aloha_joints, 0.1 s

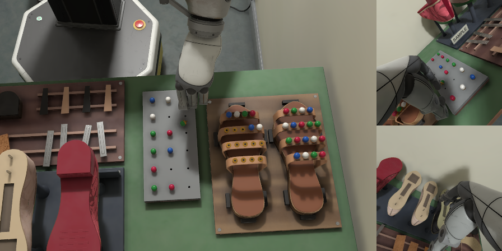R joints 87 30 -58 91 -125 95 -108, 630 55 301, 0 0 -100, 100 0 0, 104, tips 9 -10 133, 25 112 135, 7 113 135, -11 113 131. L joints -11 45 2 127 36 -67 16, 481 442 41, 7 0 -100, -99 12 -7, 7, tips 17 -34 122, 18 -68 124, 7 -47 80, -11 -44 71. Torso joints 746. Base. Camera 862 483 839, -37 -5 -93, -9 100 -2
[-0.199, 0.781, 0.027, 2.220, 0.620, -1.162, 0.274, 0.07, 0.017, -0.034, 0.122, 0.018, -0.068, 0.124, 0.007, -0.047, 0.080, -0.011, -0.044, 0.071, 1.523, 0.521, -1.009, 1.583, -2.180, 1.656, -1.889, 1.00, 0.009, -0.010, 0.133, 0.025, 0.112, 0.135, 0.007, 0.113, 0.135, -0.011, 0.113, 0.131, 0.746, 0.000, 0.000, 0.000]

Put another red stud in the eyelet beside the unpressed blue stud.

[-0.207, 0.765, 0.010, 2.226, 0.599, -1.158, 0.278, 0.07, 0.017, -0.034, 0.122, 0.018, -0.067, 0.123, 0.006, -0.047, 0.079, -0.011, -0.044, 0.071, 1.523, 0.520, -1.009, 1.583, -2.180, 1.656, -1.889, 1.00, 0.009, -0.010, 0.133, 0.025, 0.112, 0.135, 0.007, 0.113, 0.135, -0.011, 0.113, 0.131, 0.746, 0.000, 0.000, 0.000]
